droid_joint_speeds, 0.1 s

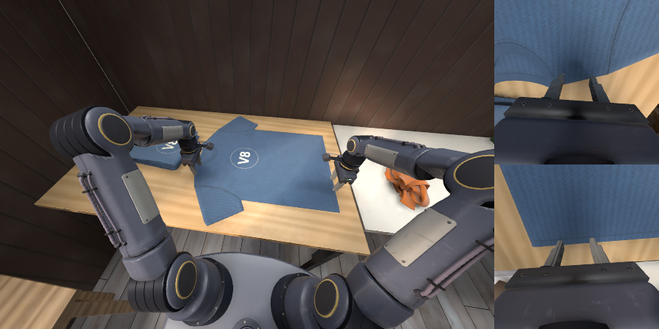R joints 19 34 13 90 -32 58 -81, 501 -311 52, 0 0 -100, 100 0 0, 50. L joints 8 33 -3 90 -22 55 -88, 500 313 50, 0 0 -100, -100 0 0, 50. Torso joints 447. Base. Head 8 50. Camera 49 11 656, 64 9 -77, 14 -99 0

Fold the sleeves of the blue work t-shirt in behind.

[0.02, 0.12, -0.06, 0.09, -0.07, -0.21, 0.06, 0.54, 0.04, 0.14, -0.02, 0.06, -0.04, -0.21, 0.03, 0.55, 0.000, 0.000, 0.000, 0.00, 0.00, 0.00]
